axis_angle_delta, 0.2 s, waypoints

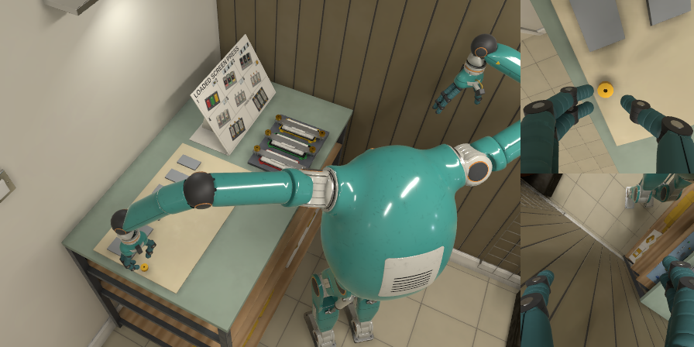R 267 -350 1153, 0 0 -100, 0 100 0, 126, tips 0 -75 146, 12 74 147, -12 74 147. L 96 771 866, 1 -2 -100, 44 -90 3, 32, tips 0 25 145, 12 -24 147, -12 -24 146. Base. Camera -711 571 2262, 60 -15 -79, -23 -97 0

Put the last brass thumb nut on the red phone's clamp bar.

right position: 0.0 0.0 0.0
left position: 0.0 0.0 -0.2; rotation: 0.64 0.32 -0.70 0.1; gripper: 3.2; thumb: 0.0 0.0 0.0; index: 0.0 0.0 0.0; middle: 0.0 -0.1 0.1
